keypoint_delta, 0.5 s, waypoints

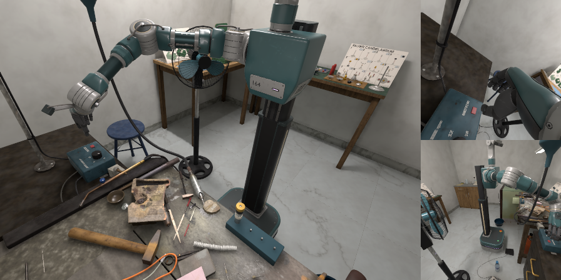R -481 469 700, -8 99 10, -68 -13 72, 44, tips 15 18 124, 21 76 126, 4 76 125, -13 76 122, -28 78 109. Base. Camera 1371, 3 58 82, 100 -5 0

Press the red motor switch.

R500531500502500497495498503t500500500i500500500r500500500l499500500 B500500500
